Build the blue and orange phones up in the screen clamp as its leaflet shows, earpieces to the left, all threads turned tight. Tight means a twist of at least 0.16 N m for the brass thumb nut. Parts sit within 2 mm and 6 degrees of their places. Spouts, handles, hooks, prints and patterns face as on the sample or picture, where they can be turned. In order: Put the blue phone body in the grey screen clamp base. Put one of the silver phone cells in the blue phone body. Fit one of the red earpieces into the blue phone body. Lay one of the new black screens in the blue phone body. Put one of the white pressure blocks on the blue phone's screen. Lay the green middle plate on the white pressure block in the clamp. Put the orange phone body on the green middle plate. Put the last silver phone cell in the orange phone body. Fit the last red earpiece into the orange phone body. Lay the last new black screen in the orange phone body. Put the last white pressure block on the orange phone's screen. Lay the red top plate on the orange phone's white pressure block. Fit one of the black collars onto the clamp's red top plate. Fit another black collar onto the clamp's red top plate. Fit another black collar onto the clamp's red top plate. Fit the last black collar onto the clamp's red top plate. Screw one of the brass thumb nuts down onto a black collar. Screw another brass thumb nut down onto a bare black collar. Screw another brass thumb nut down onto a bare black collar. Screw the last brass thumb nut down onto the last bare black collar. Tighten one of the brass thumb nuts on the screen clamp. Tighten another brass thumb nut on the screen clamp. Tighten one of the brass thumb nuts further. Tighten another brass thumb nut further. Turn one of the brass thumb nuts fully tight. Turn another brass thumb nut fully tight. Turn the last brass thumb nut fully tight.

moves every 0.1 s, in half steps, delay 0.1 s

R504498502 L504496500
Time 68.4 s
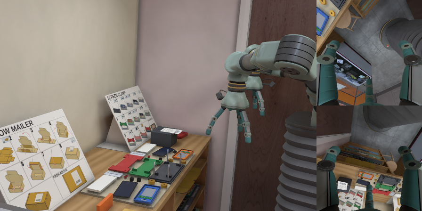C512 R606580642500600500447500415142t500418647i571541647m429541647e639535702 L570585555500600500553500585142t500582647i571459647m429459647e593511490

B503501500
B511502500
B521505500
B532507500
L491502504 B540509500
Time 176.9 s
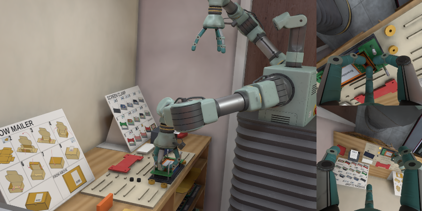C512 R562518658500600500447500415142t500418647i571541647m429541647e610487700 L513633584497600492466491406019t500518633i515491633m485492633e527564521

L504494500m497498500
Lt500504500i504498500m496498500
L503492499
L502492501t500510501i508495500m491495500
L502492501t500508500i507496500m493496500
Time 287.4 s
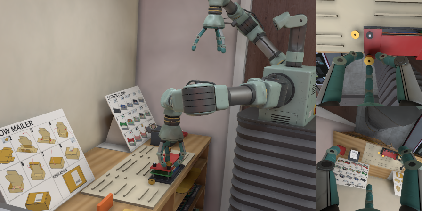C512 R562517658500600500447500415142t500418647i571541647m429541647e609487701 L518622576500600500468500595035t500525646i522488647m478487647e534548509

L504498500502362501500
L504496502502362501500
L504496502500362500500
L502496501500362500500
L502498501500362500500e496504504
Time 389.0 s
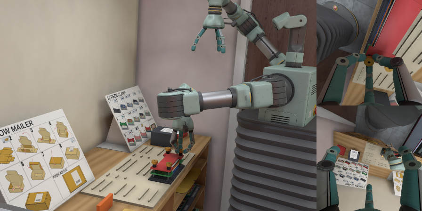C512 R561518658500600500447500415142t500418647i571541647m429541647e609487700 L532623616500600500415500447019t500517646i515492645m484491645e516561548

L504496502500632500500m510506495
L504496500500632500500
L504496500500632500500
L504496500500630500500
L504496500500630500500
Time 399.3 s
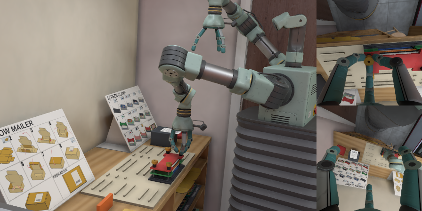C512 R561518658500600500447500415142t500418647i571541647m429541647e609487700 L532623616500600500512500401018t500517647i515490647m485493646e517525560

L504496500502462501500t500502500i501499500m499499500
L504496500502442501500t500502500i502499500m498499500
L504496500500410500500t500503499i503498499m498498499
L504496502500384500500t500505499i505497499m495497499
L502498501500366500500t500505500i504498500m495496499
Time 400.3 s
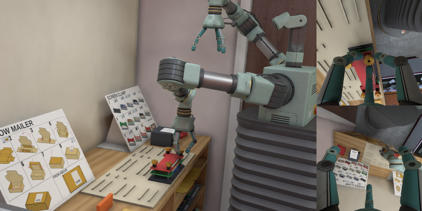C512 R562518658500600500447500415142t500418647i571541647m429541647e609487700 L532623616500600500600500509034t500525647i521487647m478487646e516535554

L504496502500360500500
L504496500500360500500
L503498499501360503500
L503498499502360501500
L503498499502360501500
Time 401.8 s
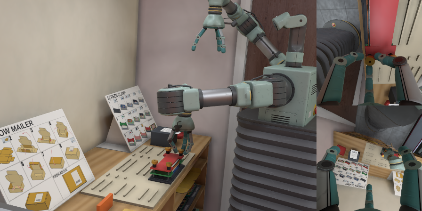C512 R562517658500600500447500415142t500418647i571541647m429541647e609487700 L532623616500600500404500473028t500522646i519489646m480489646e516558548

L504498502500364500500t500497501i498501501m502501501
L502498501502384501500t500495500i496502500m503502500
L504498502500412500500t500495500i495503500m504502500
L503498499500452500500t500497500i495503500m505503500
L504496500500488500500t500500499i498501500
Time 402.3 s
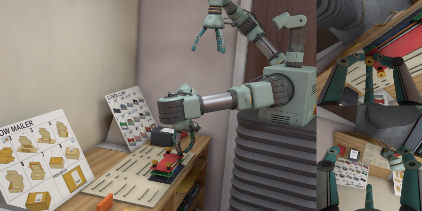C512 R562518658500600500447500415142t500418647i571541647m429541647e609487701 L532623616500600500461500408022t500519647i516491647m483490647e517565548

L504496502499524502500t500496498i496502498m503502498
L502498501500550500500t500491496i490505494m509506494
L502498501500580500500t500489496i488507493m512507493
L502496501500604500500m512505494
L504496502500618500500t500491496i491508494m513504494
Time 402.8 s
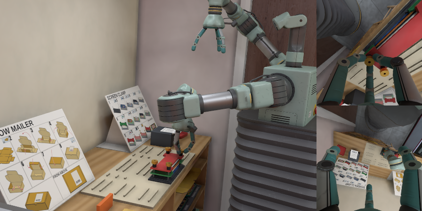C512 R562517658500600500447500415142t500418647i571541647m429541647e609487700 L532623616500600500435500424019t500518646i513490646m483493646e517564548

L504496502500624500500i492510494m514502494
L504496502500624500500
L504496500500624500500t500490496i490512494m515502494e496462509
L504496500500624500500t500491496i491511494m513501495
L504496500500620500500m513500495
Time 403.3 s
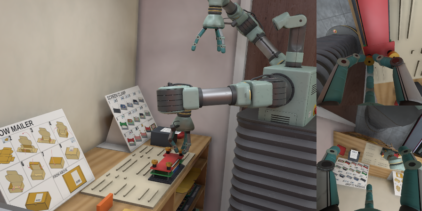C512 R561517658500600500447500415142t500418647i571541647m429541647e609487701 L532623616500600500400500501019t500517646i514490646m483494646e516557549

L504496500500602500500i491511494
L504496500499578502500
L504496500499546502500t500490496i490513493m515500494
Lt500488495i488514492m517501493
L504496500500506500500t500487494i486514491m518502492
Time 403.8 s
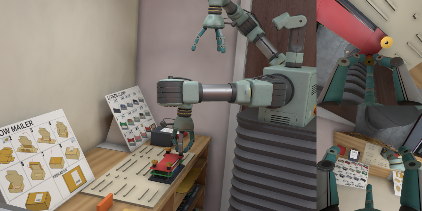C512 R562517658500600500447500415142t500418647i571541647m429541647e610487700 L532623616499600500427499568018t500518646i514491646m484493646e515551550

Li486514490
Lm517502492
L503496499500504500500
L503496499500522500500
L503496499498546499500
L503496499498578499500
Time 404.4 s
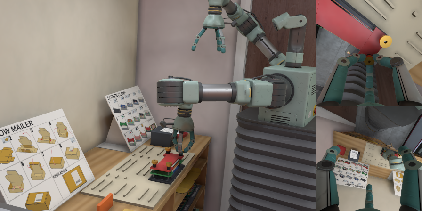C512 R562517658500600500447500415142t500418647i571541647m429541647e609487700 L532623616499600500431499572018t500517646i515491646m485493646e515551550

L503496499498604499500i486515490m518501492
L503496499500618500500
L503496499500624500500
L503496499500624500500e500464513
L503496499500626500500i487515490m518500492
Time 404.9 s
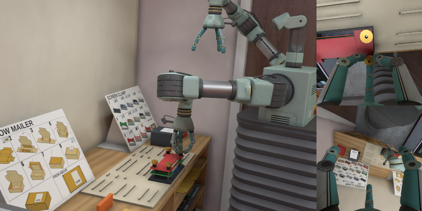C512 R562517658500600500447500415142t500418647i571541647m429541647e609487700 L532623616500600500500500600018t500517646i515491646m485493646e515546551

L503496499500626500500
L503496499500622500500
L502496501497602501500
L504496502497578501500
L504496502500546500500i487517490m518499492
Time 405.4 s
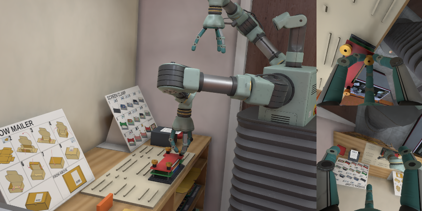C512 R562518658500600500447500415142t500418647i571541647m429541647e609487700 L532623616500600500576500564018t500517646i515491646m485493646e515539553

hold
L503496499500506500500
hold
hold
hold
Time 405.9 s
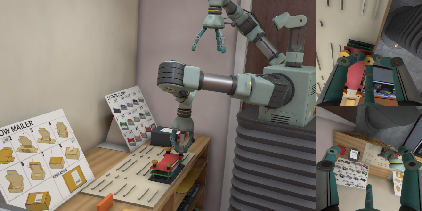C512 R562517658500600500447500415142t500418647i571541647m429541647e609487700 L532623616500600500591500541018t500517646i515491647m485492646e515537554

Lm518498492
L502496501
hold
L502496501m517501493
Lm507509496
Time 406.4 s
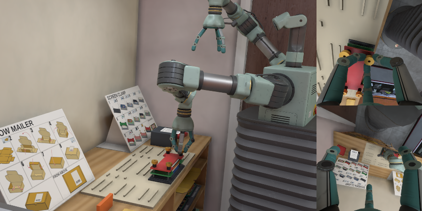C512 R562517658500600500447500415142t500418647i571541647m429541647e609487700 L532623616500600500591500542018t500517646i515492646m492485644e515537554

Li486516490m505511497
hold
Li486515490m505511496
Lt500493497i493508496m503505498
L504496500t500499500i500499500m500499500
L504494500t500501500i501499500m499499500
Lt500502500i503499500m498498500
L502490501500494500500t500503499i503499499m497499499
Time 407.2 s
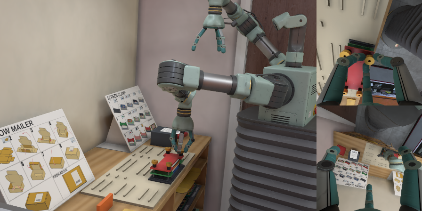C512 R562517658500600500447500415142t500418647i571541647m429541647e609487700 L532623616500600500591500541021t500520647i516491647m491485645e515537554

L502480501500482500500t500505499i505498499m493499500
L498470504500452500500i504497500m492501502
L494468504502416501500m492502502
L490472506502386501500m494503501
L488478505500370500500
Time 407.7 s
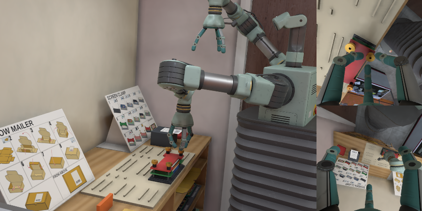C512 R562517658500600500447500415142t500418647i571541647m429541647e609487700 L531618616500600500571500571032t500525646i521488646m482486646e516536552

L488484505500366500500
L488488505500364500500e499516502
L488492505499364502500
L488494505499364502500
L488494505502364501500
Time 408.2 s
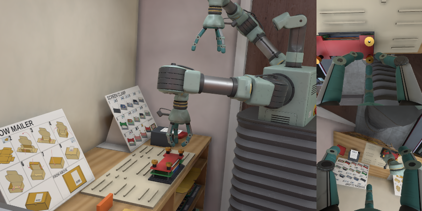C512 R562518658500600500447500415142t500418647i571541647m429541647e609487700 L528616617500600500483500599033t500525646i521488647m479487646e516540550

L488496505502364501500
L488496505502364501500
L488498505500364500500
L487498507500364500500
L487498507500364500500
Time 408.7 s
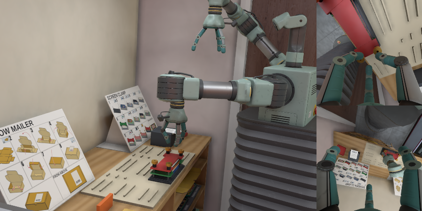C512 R562517658500600500447500415142t500418647i571541647m429541647e609487700 L524615619500600500402500522033t500525646i521488647m479487646e515547550

L488500505499364502500
L488500505499364502500
L488502505500364500500e500526504
L490502506502364501500
L490506506502370501500
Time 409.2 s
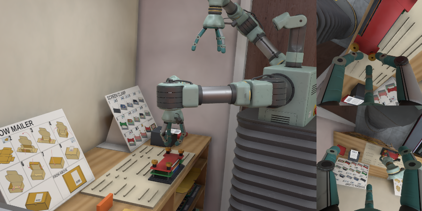C512 R562518658500600500447500415142t500418647i571541647m429541647e609487700 L521616620500600500435500424033t500525646i521488647m479487646e515554550

L491510504499378502500
L492518503500406500500
L496526503500444500500m499500500
L499530502500476500500
L502522501
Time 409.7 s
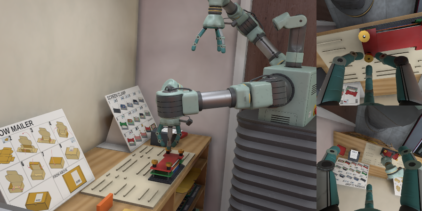C512 R562517658500600500447500415142t500418647i571541647m429541647e609487700 L518621621500600500503500400033t500525646i521488647m479487646e516561551

L504512500t500496500i496502500m503502500
hold
Lt500496500i496502500
L502496501t500496500i496503500m503502500
Lt500496500i496503500m503502500
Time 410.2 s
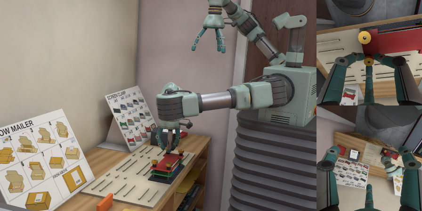C512 R562517658500600500447500415142t500418647i571541647m429541647e609487700 L518623621500600500505500400026t500521646i518490647m481489646e516563551

Lt500496501i495503500m503502501
Lt500496500i500500499m504502500
Lt500498499i495502498m503502499
Lt500494496i490505494m508505495
Lt500493496i488507494m509505494
Lt500494497m509505495
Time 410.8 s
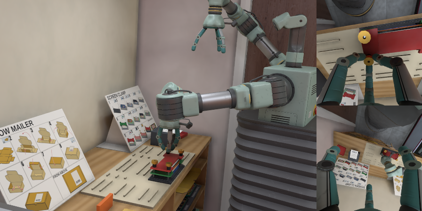C512 R562517658500600500447500415142t500418647i571541647m429541647e609487700 L518623621500600500505500400021t500517647i516491647m484490647e516563551

Lm508504496
Li489506495
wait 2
L503496499500524500500
L503496499500550500500
L503496499500586500500
L504496500500612500500
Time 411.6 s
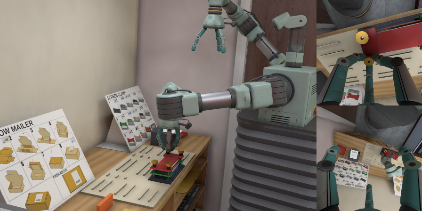C512 R562517658500600500447500415142t500418647i571541647m429541647e609487700 L518623621500600500491500400019t500517646i515491647m484491646e516562551

L504496500500628500500
L504496500500634500500t500494497i490507495m510504496
L504496500500634500500t500492497i489508494m512504495
L504496500499634502500t500491496i488509493m514504494
L504496500499634502500i487509493m515505493
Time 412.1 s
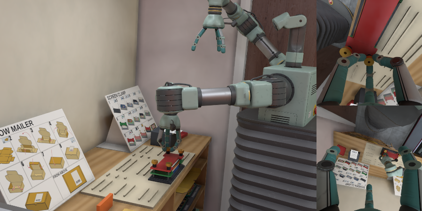C512 R561518658500600500447500415142t500418647i571541647m429541647e609487700 L518623621500600500413500450019t500517646i515491646m483492646e515556551

L504496500498634499500e496466512
L503496499498634499500m514504493
L504496497498634499500
L504496497500634500500
L504496497500630500500
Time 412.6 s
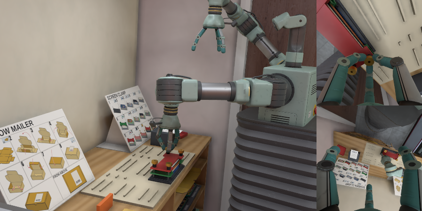C512 R562517658500600500447500415142t500418647i571541647m429541647e609487700 L518623621500600500414500551019t500517646i515492646m484492646e515549552

L504496497500610500500
L504496497500584500500
L504496497498550499500
hold
hold
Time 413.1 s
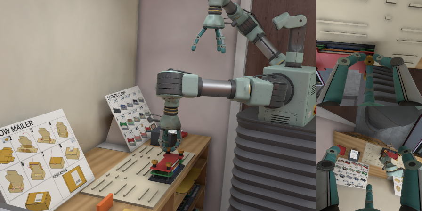C512 R562517658500600500447500415142t500418647i571541647m429541647e609487700 L518623621500600500476500597019t500518646i515493646m484492645e515545553

hold
L504496497500520500500t500489495i487507493m513503494
L504496497500546500500
L504496497500578500500
L504496497499600502500
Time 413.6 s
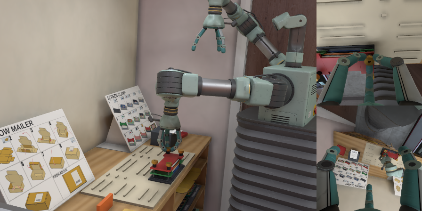C512 R562518658500600500447500415142t500418647i571541647m429541647e609487700 L518623621500600500485500599019t500518646i515493646m484492645e515544553

L504496497497616501500e500472513
L504496497497620501500
L503496499498622499500
L501496498498622499500
L501496498498622499500
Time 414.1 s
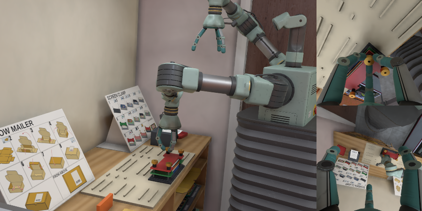C512 R562517658500600500447500415142t500418647i571541647m429541647e609487700 L518623621499600500570500572019t500517646i516493647m485491645e515539555

L501496498500622500500
L501496498500622500500
L501496498500622500500
L503494499499622502500
L503496499499618502500
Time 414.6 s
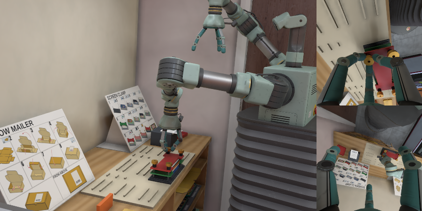C512 R562517658500600500447500415142t500418647i571541647m429541647e609487700 L519623621500600500599500483019t500517646i516492647m485491645e515534557

L503496499499600502500
L503496499498576499500
L503496499498546499500i488512493
hold
Li489514492m514501494
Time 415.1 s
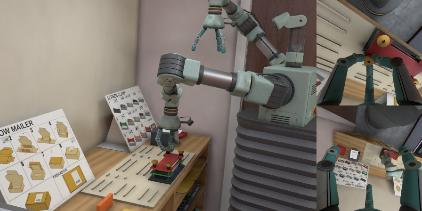C512 R562517658500600500447500415142t500418647i571541647m429541647e609487700 L519624621500600500564500423019t500516646i514489647m484492646e516531558

hold
hold
L503496499499492502500t500496498i494507497m507501498
L503496499499482502500t500499500i499500500m500501500
L503496499500464500500t500501500i501499500m498500500
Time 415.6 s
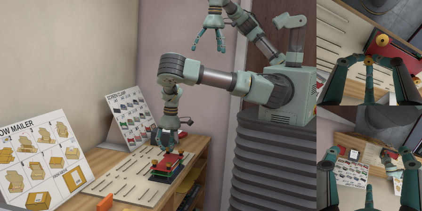C512 R562517658500600500447500415142t500418647i571541647m429541647e609487700 L518623621500600500563500423019t500516646i515489647m484492646e516531558

L501496498500444500500t500503500i502498500m498499500e499504502
L501496498502414501500t500504499i503498499m497498499
L502496501502388501500t500505500i505498499m497497500
L504498500502372501500t500505500
L504498502500368500500t500503501i503500500
